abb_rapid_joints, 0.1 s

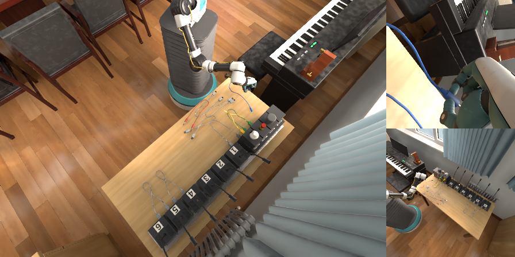R joints 32 19 90 50 -87 -78, 588 -271 88, 42 -10 -90, 23 97 0, 1, tips 18 35 106, 18 57 108, 7 45 63, -10 43 56, -22 42 51. Torso joints 325. Base. Camera 574 -1066 1199, -16 31 -94, 88 47 0
MoveAbsJ [32.0,19.4,90.2,49.9,-86.6,-77.9], vmax, fine, tool0;
g_MoveTo 1.1;
Set_thumb [18.3,34.7,106.2];
Set_index [18.4,56.8,107.6];
Set_middle [6.7,44.8,62.8];
Set_ring [-9.9,43.3,55.8];
Set_little [-21.9,41.9,50.8];
Set_torso [325.1];
Set_base [0.0,0.0,0.0];

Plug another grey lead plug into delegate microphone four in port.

MoveAbsJ [38.9,16.8,72.2,48.1,-81.7,-86.7], vmax, fine, tool0;
g_MoveTo 0.0;
Set_thumb [19.2,44.6,101.2];
Set_index [20.5,46.5,101.3];
Set_middle [6.7,43.9,63.4];
Set_ring [-10.0,43.6,55.7];
Set_little [-21.3,41.1,51.0];
Set_base [-0.1,-0.1,0.0];
